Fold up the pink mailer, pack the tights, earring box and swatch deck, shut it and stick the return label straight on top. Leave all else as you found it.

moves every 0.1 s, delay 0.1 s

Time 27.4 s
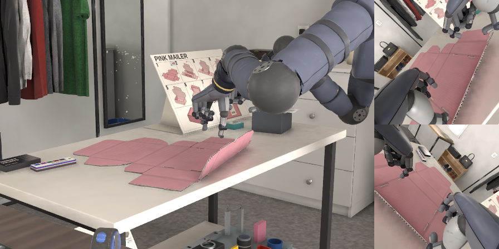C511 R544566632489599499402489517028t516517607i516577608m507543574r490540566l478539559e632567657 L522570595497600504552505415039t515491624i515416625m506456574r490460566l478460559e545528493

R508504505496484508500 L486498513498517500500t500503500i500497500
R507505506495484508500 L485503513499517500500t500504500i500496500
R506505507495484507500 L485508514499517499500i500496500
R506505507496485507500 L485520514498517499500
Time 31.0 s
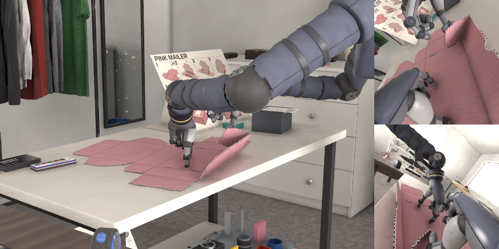C511 R528575632468586461430451448028t516517607i516577608m507543574r490540566l478539559e634554687 L507594610499600501493501400047t515497624i515414625m506456572r490459564l478461558e536533517

R470503546512503498500
R470505546512503498500
R470506546512504497500
R470507545512504497500 Ll501500501
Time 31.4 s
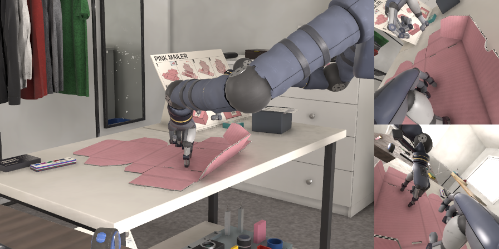C511 R519574649469592474427460445028t516517607i516577608m507543574r490540566l478539559e625547692 L507594610499600501493501400047t515497624i515414625m506456572r490459564l478461558e536533517

R471513543512503498500
R474522539511503498500
R482536525507502498500 Lm500500501
R491545510503501499500
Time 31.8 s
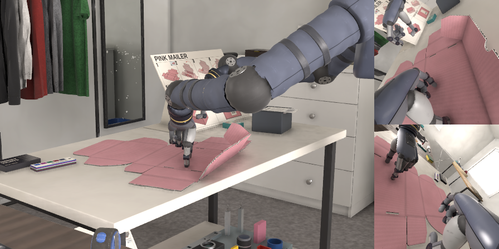C511 R506579670472596494422473443028t516517607i516577608m507543574r490540566l478539559e615542692 L507594610499600501493501400047t515497624i515414625m506456572r490459565l479461559e536533517

R496533502
R498513501
R498503501
hold
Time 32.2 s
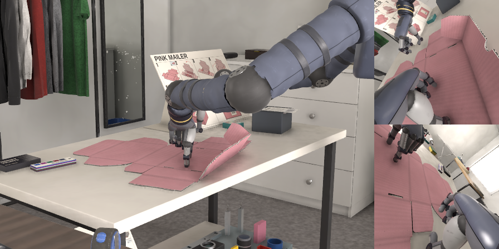C511 R504591673472596497422475443028t516517607i516577608m507543574r490540566l478539559e613544688 L507594610499600501493501400047t515497624i515414625m506456573r490459565l479461559e536533517

hold
hold
R497503501
R495504502
hold
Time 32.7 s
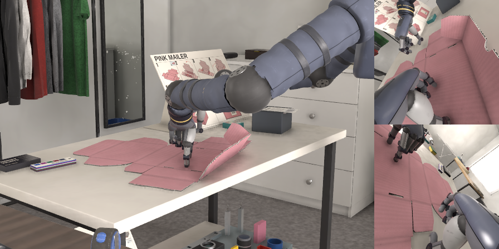C511 R505591673472596497422475443028t516517607i516577608m507543574r490540566l478539559e613544688 L507594610499600501493501400047t515497624i515414625m506456573r490459565l479461559e536533517

R496503501
hold
hold
R498509500
R498516500
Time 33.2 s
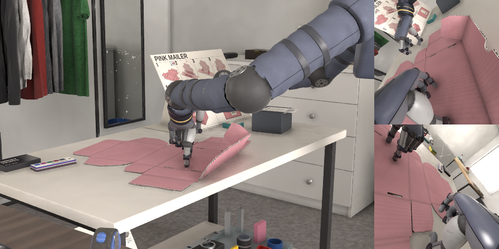C511 R504592673472596497422475443028t516517607i516577608m507543574r490540566l478539559e612544687 L507594610499600501493501400047t515497624i515414625m506456573r490459565l479461559e536533517

R497519499
R496516499
R496511498
R496506496
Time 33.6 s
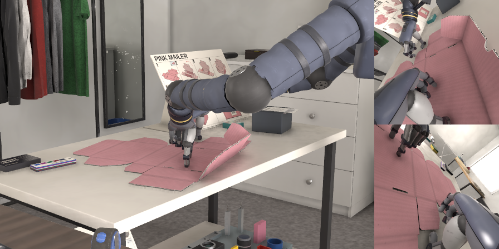C511 R503597672472596497422475443028t516517607i516577608m507543574r490540566l478539559e611545685 L507594610499600501493501400047t515497624i515414625m506456573r490459565l479461559e536533517

R494506492t500499500
R492506489t501499500
R494506491500500500500
hold
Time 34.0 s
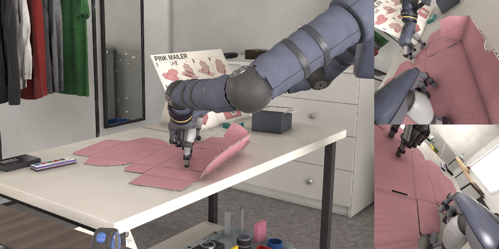C511 R503597671472596498421476443030t514515607i516577608m507543574r490540566l478539559e610545684 L507594610499600501493501400047t515497624i515414625m506456573r490459565l479461559e536533517

R496504494498500502500t504502499
R496501494496500504500 L500519496
R496499494495500505500t505503499
R496498494495500506500
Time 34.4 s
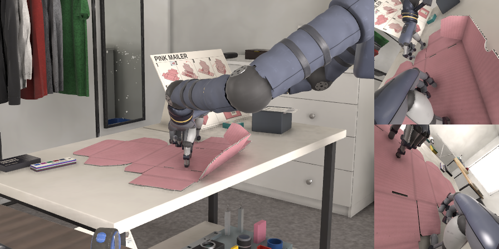C511 R503597670470595496422473443031t513514607i516577608m507543574r490540566l478539559e611546684 L507594610499600501493501400047t515498624i515414625m506456573r490459565l479461559e536533517

R496496495494500506500t506504498 L501519496
R496495495494500506500
R497495494495500505500t507505498
R497495492496500504500
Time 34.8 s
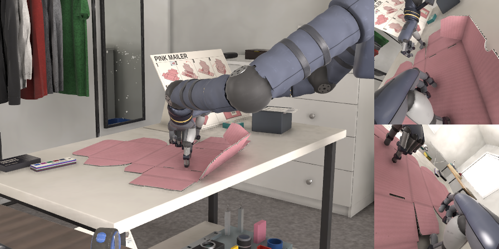C511 R502595670462592490425463445030t514515607i516577608m507543574r490540566l478539559e614548683 L506594610499600501493501400047t515498624i515415625m506456573r490459565l479461559e537533516

R496494492496500504500t507504498
R495494491496500504500
R495494489t507503498
R494494488
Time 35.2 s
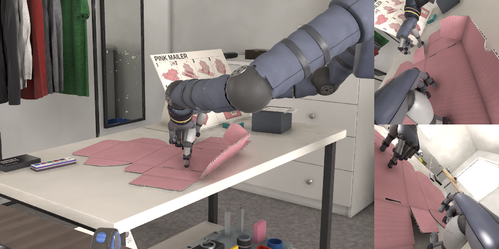C511 R502591670456589486428456447028t515517606i516577608m507543574r490540566l478539559e616550683 L506594610499600501493501400047t515498624i515415625m506456573r490459565l479461559e537533516

R493494486t507501499
R493495485t507500499
R492494484t507499500
R492494483t507498500e497498500
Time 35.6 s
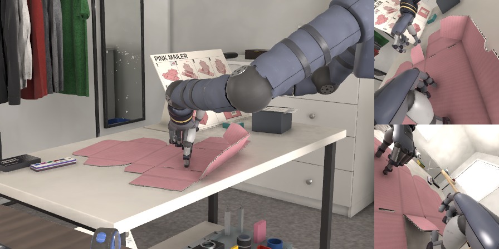C511 R501585668455588486428455447025t515520605i516577608m507543574r490540566l478539559e616549684 L507594610499600501494501400047t515498624i514415625m506456573r490459565l479461559e537533516

R491495481t507497500e496498500
R492498482t507496501
R492500481t506495501
R491503481t505495501
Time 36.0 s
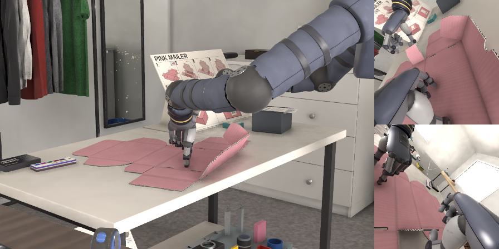C511 R498580662455588485428454447025t518520605i516577608m507543574r490540566l478539559e614547685 L506594610499600501494501400047t515497624i514414625m506456573r490459565l479461559e537533516

R489509481500500498500t504494501
R488516482501500497500t502493501 L501519497
R488521481t500492501
R485514480501501499500
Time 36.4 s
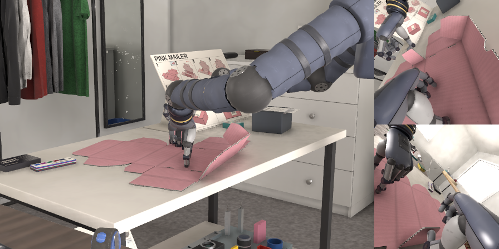C511 R496580656457589486428456447028t521517607i516577608m507543574r490540566l478539559e610547681 L506594610499600501494501400047t515497624i514414625m506456573r490459565l479461559e537533517

R486515479t498499499
R487517479500500500500t497500499
R489522481t497501499 L501519496
R491524486t497501499
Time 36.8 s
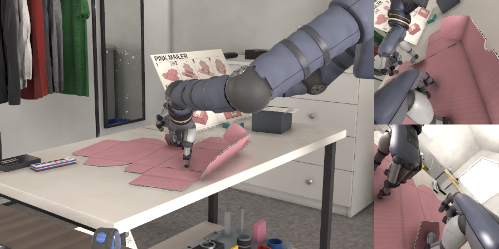C511 R490587645458590487427458447031t519514607i516577608m507543574r490540566l478539559e604548674 L506594610499600501493501400047t515498624i515414625m506456573r490459565l479461559e537533517

R494517493
R497505500t498500499
R503488512502500497500t499500499
R507473524504500494500t499500499
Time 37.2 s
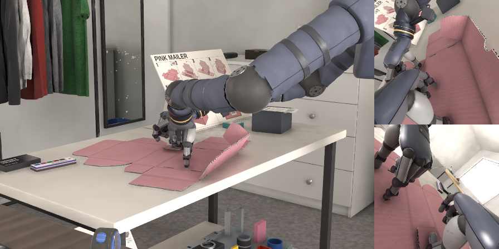C511 R489593641458590487427458447029t516516607i516577608m507543574r490540566l478539559e602549670 L506594610499600501493501400047t515497624i515414625m506456573r490459565l479461559e536533517

R511468533505500493500
R515474535504500492500
R522484535502499493500t501500500
R529493534500499493500
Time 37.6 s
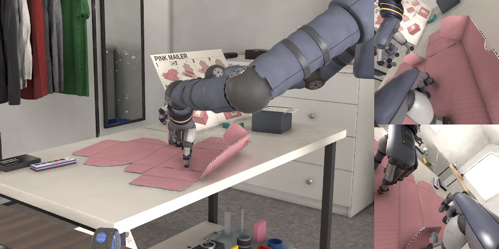C511 R493582652465593492424467444029t515516607i516577608m507543574r490540566l478539559e606544682 L506594610499600501493501400047t515497624i515414625m506456573r490459565l479461559e536533517

R534501531498499494500
R537505529497499495500
R538507528497498495500
R537508528496498495500
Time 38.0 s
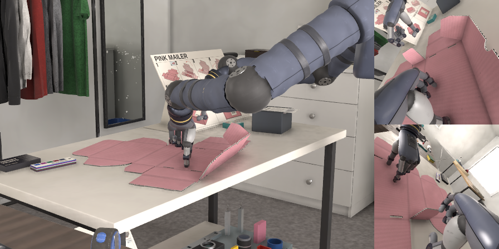C511 R510579667474596491422474444029t516516607i516577608m507543574r490540566l478539559e618543692 L506594610499600501493501400047t515497624i515414625m506456573r490459565l479461559e536533517

R536513526496498496500e533496516
R535519525497499497500
R532527522
R526532518499500498500
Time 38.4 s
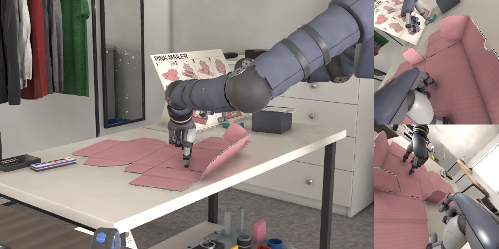C511 R525582677478597487422475443029t516516607i516577608m507543574r490540566l478539559e633542699 L506594610499600501493501400047t515497624i515414625m506456573r490459565l479461559e537533517

R514523511
hold
hold
R497502500
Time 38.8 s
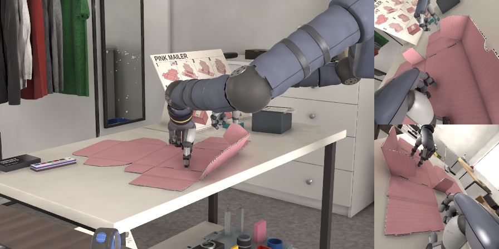C511 R535592683480597486421475443029t516516607i516577608m507543574r490540566l478539559e639543699 L506594610499600501493501400047t515497624i515414625m506456573r490459565l479461559e537533517

R497504500
R496509501500499500500
R495515501
R495517500
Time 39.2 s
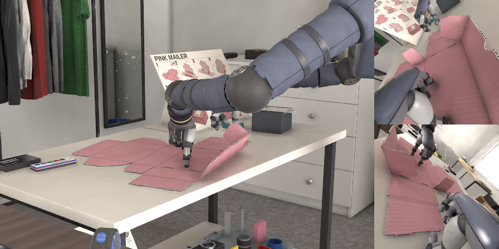C511 R535593683480597486422475443029t516516607i516577608m507543574r490540566l478539559e639544699 L506594610499600501493501400047t515497624i515414625m506456573r490459565l479461559e537533517

R496516499
R496511498
R496507496
R494507491
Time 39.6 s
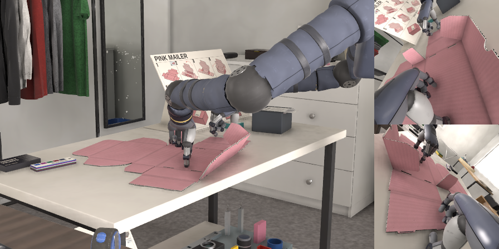C511 R534597682480597486422475443028t516517607i516577608m507543574r490540566l478539559e637546697 L506594610499600501493501400047t515497624i515414625m506456573r490459565l479461559e537533517

R492506488
R494506491
hold
R496504494497499501500t503502500
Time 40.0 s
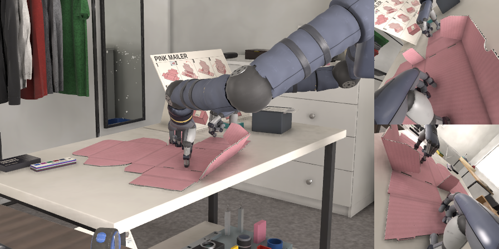C511 R533597680480597487422476443030t514515607i516577608m507543574r490540566l478539559e636546696 L506594610499600501493501400047t515498624i514414625m506456573r490459565l479461559e537533517

R496501495496500503500
R496498495496500504500t504502499
R496496495496500504500t505503499
R495495495
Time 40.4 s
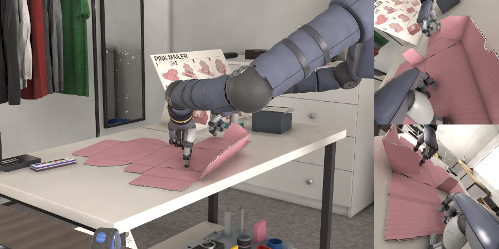C511 R533596680477596484423472443031t514514608i516577608m507543574r490540566l478539559e637546696 L506594610499600501493501400047t515498624i514415625m506456573r490459565l479461559e537533517

R495493493t505504498
R494492492500500499500
R494492490501500497500t506505497
R493491488503500495500
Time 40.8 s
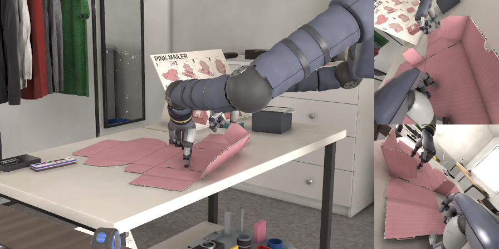C511 R533593680476596483423470443030t514515608i516577608m507543574r490540566l478539559e638546697 L506594610499600501493501400047t515498624i515415625m506456573r490459565l479461559e537533516

R491491486504500493500
R490491483505501490500t506504498
R489493481506501489500t505504498
R488495479508500488500
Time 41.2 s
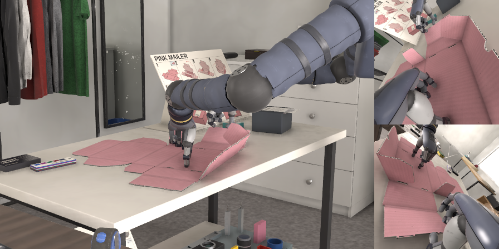C511 R532589679483598489422480441029t515516607i516577608m507543574r490540566l478539559e634542699 L506594610499600501493501400047t515498624i514415625m506456573r490459565l479461559e537533516

R488498478508500487500
R488501478508501487500
R490504482507501489500t503501499
R498505499501501497500t502499500
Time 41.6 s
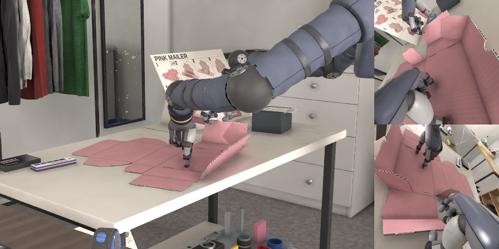C511 R530583673501600501420501440026t518519606i516577608m507543574r490540566l478539559e622538699 L507594610499600501494501400047t514498624i514414625m506456573r490459565l479461559e537533517

R506507517495501505500t501498501
R510512525492500510500t500497501
R509515524492500511500t499497501 L502519497
R508517523492501511500t497498501
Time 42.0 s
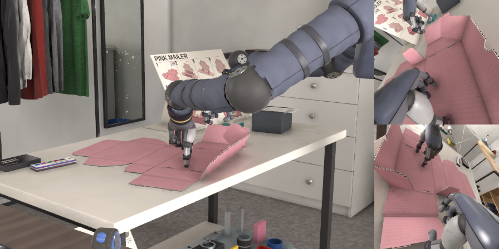C511 R531585675499600499420499440026t520519606i516577608m507543574r490540566l478539559e626539700 L506594610499600501493501400047t515497624i515414625m506456573r490459565l479461559e537533516

R506517521493501510500 L501519497
R503512514496500506500t498499500e513502501
hold
L501519496
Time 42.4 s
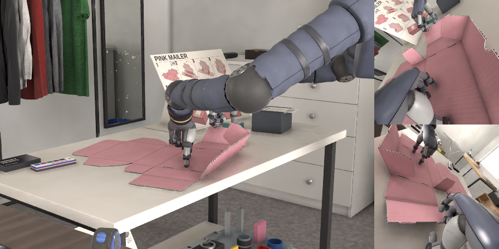C511 R534590683486598490421483441028t517517607i516577608m507543574r490540566l478539559e636541701 L506594610499600501493501400047t515498624i515414625m506456573r490459565l479461559e537533517

hold
R497504499499500500500
R497514497495500505500
R497522494491500511500
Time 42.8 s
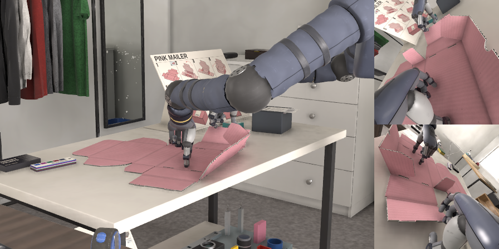C511 R534590683485598490421482441029t516516607i516577608m507543574r490540566l478539559e636541701 L506594610499600501493501400047t515498624i515414625m506456573r490459565l479461559e537533517

R493518485492500511500
R488507477494500508500
R487493475495500506500
R488483478496500504500
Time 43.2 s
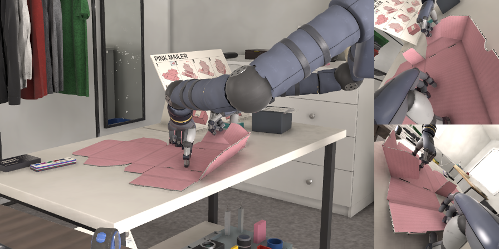C511 R532596677472594480425466444029t516516607i516577608m507543574r490540566l478539559e638548694 L506594610499600501493501400047t515498624i515414625m506456573r490459565l479461559e537533517

R490475483498500502500
R491471486
R491471485
R489473482t500501500
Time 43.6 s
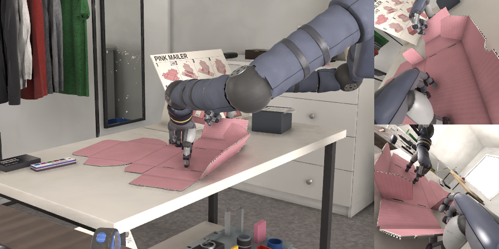C511 R528585668467591476427459446029t516516607i516577608m507543574r490540566l479540559e637548695 L506594610499600501493501400047t515498624i515414625m506456573r490459565l479461559e537533517

R488476478l500499500
R486479474t501503499
R484484471
R483489468t502504498
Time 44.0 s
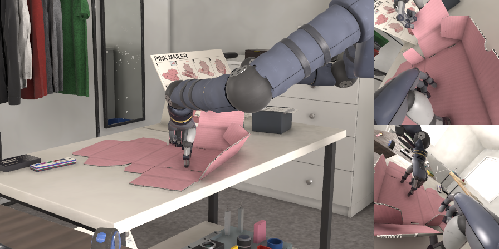C511 R525574661467591477427460445031t514514608i516577608m507543574r490540566l479540560e633545696 L506594610499600501493501400047t515498624i514415625m506456573r490459565l479461559e537533517

R483493467
R483497467
R482500467t502503498
R484499470l500499500
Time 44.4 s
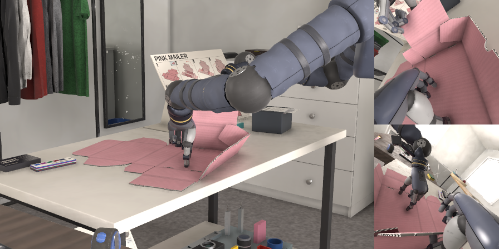C511 R518569645468592476427460445030t515515608i516577608m507543574r490540566l479539560e625547692 L506594610499600501493501400047t515498624i515414625m506456573r490459565l479461559e537533517

R492485488501499497500t503505497
R499469507503497494500t504507496
R504472514504493494500t505507495r500498499
R506490515505488494500l500501500
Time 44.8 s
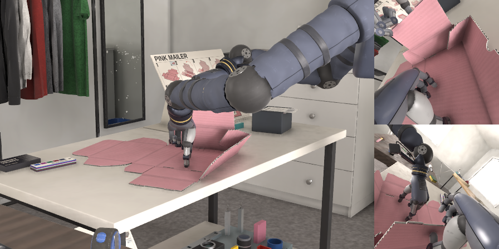C511 R516564639470593478427463442028t516517607i516577608m507543574r490541567l479538560e618544691 L506594610499600501493501400047t515498624i515415625m506456573r490459565l479461559e537533517

R505499513504485494500t501500499
R503501510504486494500t500498500
R501502506502491496500t499497500
Rt499496500
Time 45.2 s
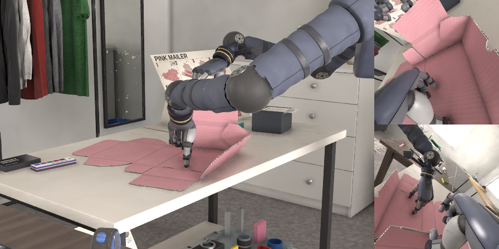C511 R520559645482596481436473428024t518521605i516577608m507543574r490540566l479539560e614537695 L506594610499600501493501400047t515498624i515414625m506456573r490459565l479461559e537533517

Rt498497501
R497501501500500500500
Rt499498501
R497502501
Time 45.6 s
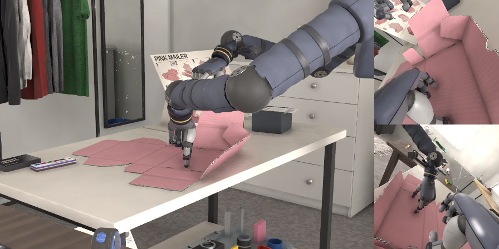C511 R521559645485597481440476424027t517518606i516577608m507543574r490540566l479539560e613537695 L506594610499600501493501400047t515497624i515414625m506456573r490459565l479461559e537533517

L501505496
L501484497
L501463499
L501448500t500501500i500499500m500500501r500501502l500500501
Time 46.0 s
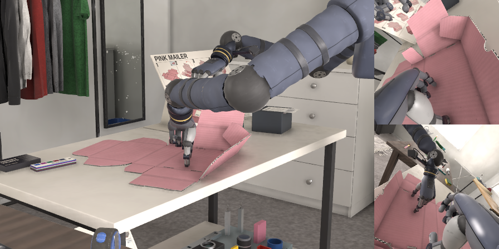C511 R520559646485597481440476424028t516517607i516577608m507543574r490540566l479539560e613537695 L507592609500600499493499400046t515495624i515411626m506456573r490459565l479461559e536532516

L502460499
L500482500
L499498500
hold
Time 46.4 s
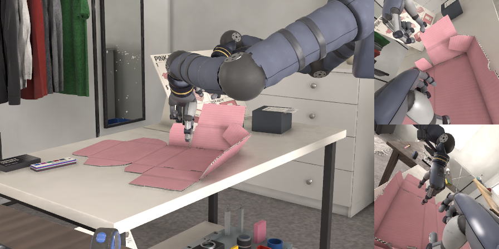C511 R520559646485597481440476424028t516517607i516577608m507543574r490540566l479539560e613537695 L507576609499600498493498400047t515495624i515411626m506456574r490460566l479461560e533526514

hold
hold
hold
L501501500
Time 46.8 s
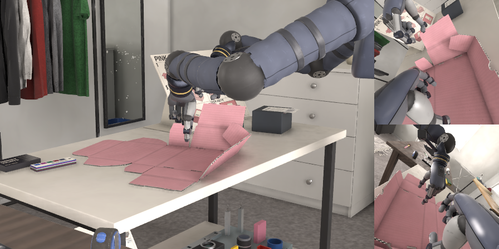C511 R520559646485597481440476424028t516517607i516577608m507543574r490540566l479539560e613537695 L507576609500600498493498400047t515496624i515411626m506456574r490460566l479461560e533526514

hold
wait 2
Lt500501500i500499500
Lt500505501i500495500
Lt500510500i500489499
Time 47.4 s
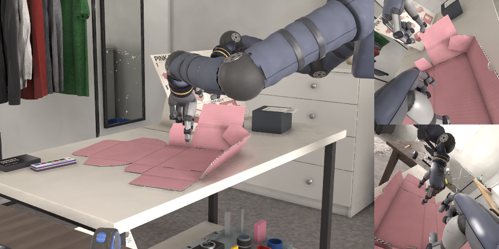C511 R520559646485597481440476424028t516517607i516577608m507543574r490540566l479539560e613537695 L507577609500600498493498400047t515496624i515411626m506456574r490460566l479461560e533526514

Lt500513499i500486498
Lt500511498i500489498
hold
hold
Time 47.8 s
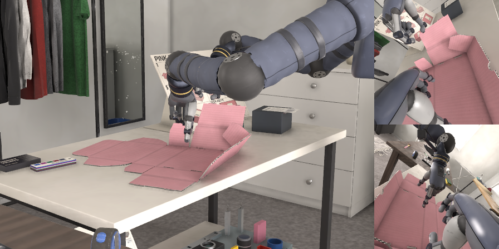C511 R520559646485597481440476424028t516517607i516577608m507543574r490540566l479539560e613537695 L507577609500600498493498400068t515509624i515396624m506456574r490460566l479461560e533526514

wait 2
Ri500501501
Rt501497505i499505507
Rt501489514i498514515
Rt502480516i499522515
Rt497476510i500521508
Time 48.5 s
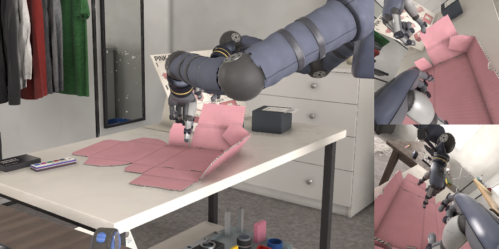C511 R520559646485597481440476424036t517513613i515584616m507543574r490540566l479539560e613537695 L507577609500600498493498400071t515512623i515394624m506456574r490460566l479461560e533526514

Rt499482503
Rt498491499i501504499
hold
hold
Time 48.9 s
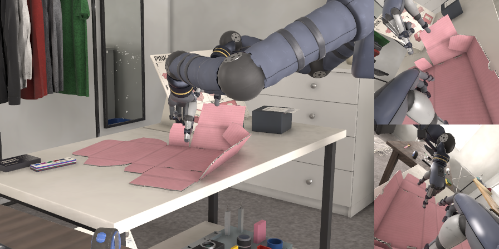C511 R520559646485597481440476424069t516489623i515605624m507543574r490540566l479539560e613537695 L507577609500600498493498400071t515512623i515394624m506456574r490460566l479461560e533526514

Ri500501500
Rt500514502i500489502 L492500496501505500500t500486502i500508502
Rt500516502i500488502 L478500489502512500500t500484500i500512502
R503503497502497499500t500508502i500491502 L467500484502517499500t500485496i500512501
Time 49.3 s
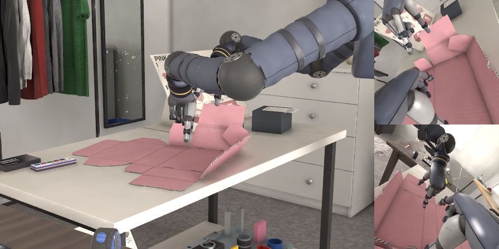C511 R520559646485597481440476424071t515488623i515606624m507543574r490540566l479539560e613537695 L507577609500600498492498400071t515511623i515394624m506456574r490460566l479461560e533526514

R507508491507491496500t500515501i500485501m500500498r500501498l500500498 L464500482503519499500t500489490i500512494
R510513486510487494500t500502500i500496500m500500501r500501500l501500500 L464502483505512501500t501488484i500511489
R511517484511486493500t500499499i500500499m500500501 L465505483507500503500t500494491i501512483
R508526482509493493500t500497499i500503499r500500501l500500501 L468507484508490504500t500495492i500504492e503503491
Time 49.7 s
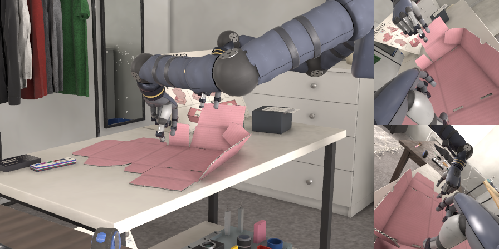C511 R523563643491599488448485416042t515508626i515586627m507543573r490540565l479539559e610536694 L491577602500600504468504405038t516489615i515415620m506456574r490460566l479461560e531525519

R501538481507504495500t500510500i500488500m500500499r500500499l500500499 L472507486507485504500i501503493e505503486
R497546482505513497500t500501500i500499500m499500500r500499500l500499500 L476507488507483504500t500497499i500501501r500500499
R495548484503518498500t500509500i500491500m500500499r500500499l500500499 L477507490508482504500t500491498i501509498m500500497r500500498l500500498
R495544487502516499500t500495499i500507499m500500501r500500501l500500501 L477507490508482504500t500497499i500503499m500500499r500500499l500500499
